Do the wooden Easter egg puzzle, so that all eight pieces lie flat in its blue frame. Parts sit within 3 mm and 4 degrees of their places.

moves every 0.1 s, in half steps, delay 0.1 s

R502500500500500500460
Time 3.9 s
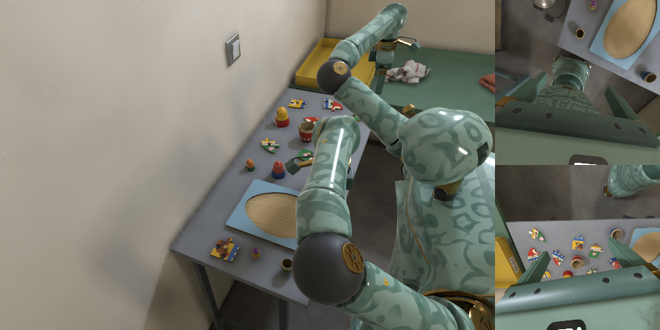C543 R597655508499600500475500403110e548617458 L533660378500600499524501597110e517602308

R492500500500498500460
R475498500500494498460 L502498500
R442498500500486498472
R409498500500478500500
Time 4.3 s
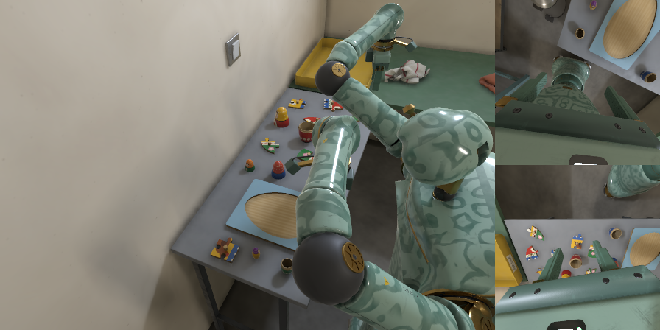C543 R593655508500600500478500402044e547617457 L533659378500600499524501597110e517602308

R386498500500472500500
R376498501500468500500
R372498502500466502500
R370498502500468502500
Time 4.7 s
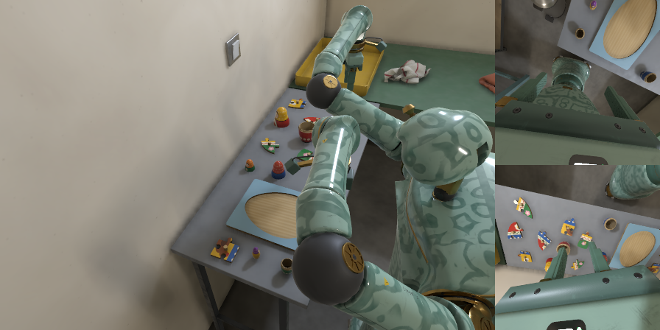C543 R569655508501600500499500400041e540620447 L533659378500600499524501597110e517602308

R370498502500468502500
R369500503500468502500
R372498502500468502500
R379498502500468502500
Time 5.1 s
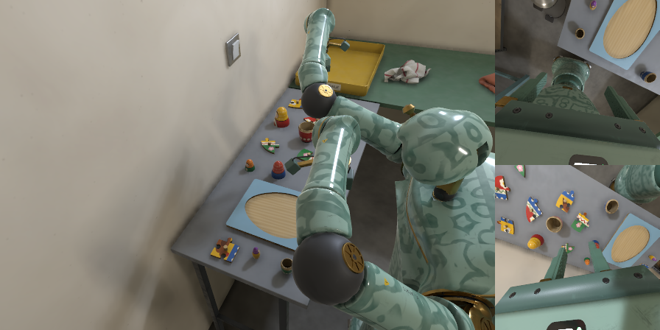C543 R541655508501600500523500403041e536624441 L533659378500600499524501597110e517602308

R393498502500472502500
R414500501500478502500
R436498502500484502500
R461498502500490502500
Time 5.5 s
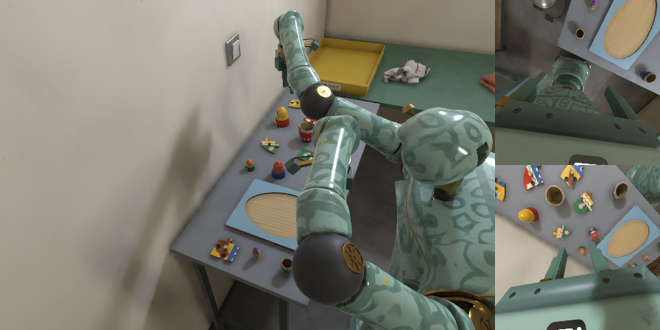C543 R520655508501600500541499409041e535626442 L533659378500600499524501597110e517602308

R482498501
R494498501500498502500
hold
hold
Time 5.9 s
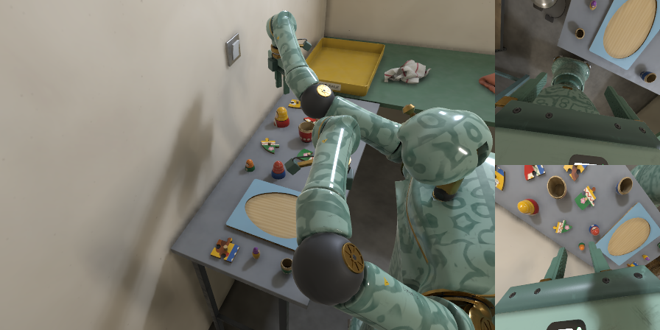C543 R516655508501600500544500410041e536626444 L533659378500600499524501597110e517602308

R502498500
hold
hold
R502496500
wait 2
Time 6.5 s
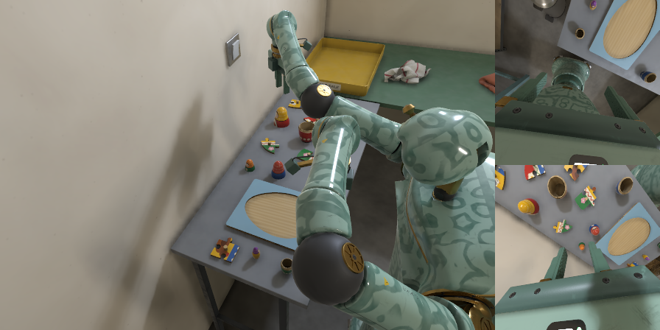C543 R516655508500600500544500410041e536626444 L533659378500600499524501597110e517602308

hold
L500500500
L499500502502498501500
L496502507504496501500
L489502513509494502500
L484502519513492503500
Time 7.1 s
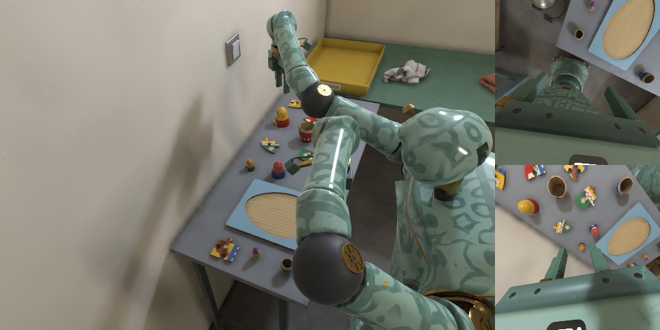C543 R516655508500600500544500410041e536626444 L533660379499600501523499597110e517602308

L479502524517490504500
L474500529522488505500e493508487
L470500535524486506500e493508487
L464498538529486507500e490510486
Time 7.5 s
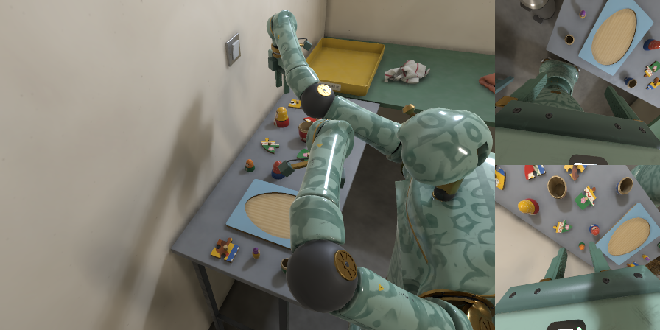C543 R516655508500600500544500410041e536626444 L528660384497599513516488598110e515604306

L459494543533486506500e487514483
L457490548537486507500e487516483
R502500500 L451486552541486506500e485520481
L449478552543488508500e484520479
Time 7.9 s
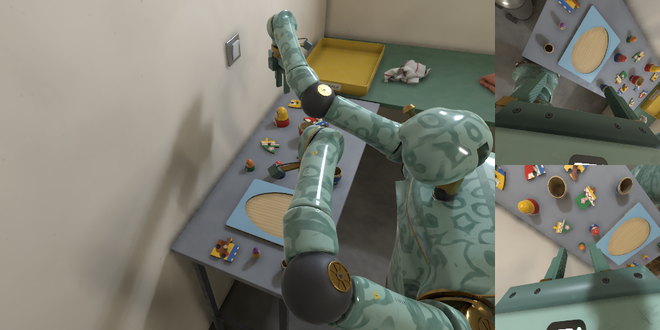C543 R516655508500600500544500410041e536626444 L520660394490593534507467594110e513607303

L447470553548490509500e486520477
L449464552551492508500e483526475
L451458550554496509500e483528473
L456450544554500511500e484528471
